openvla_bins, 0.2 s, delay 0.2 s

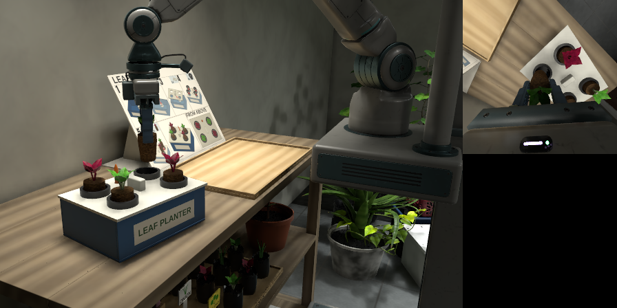R -180 -42 945, -1 96 28, 27 28 -92, 39. Base. Camera 404, 1 -96 -28

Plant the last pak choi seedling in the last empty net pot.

128 129 128 128 128 128 88 128 128 128
